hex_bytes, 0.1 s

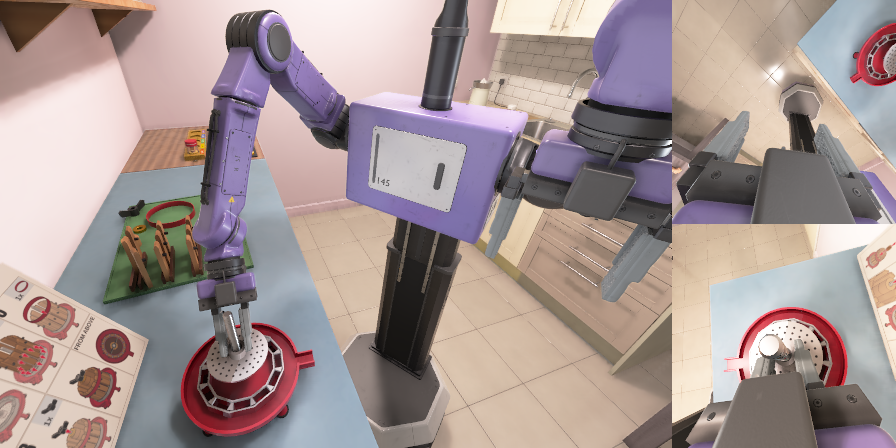R -169 482 325, 18 77 -61, -96 0 -28, 30. L 223 200 235, 0 100 0, -81 0 58, 94. Base. Camera 1468, 1 56 83, 100 -2 0

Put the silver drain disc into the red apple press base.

78E7FF887800800800FD9800800800800800800000800800800
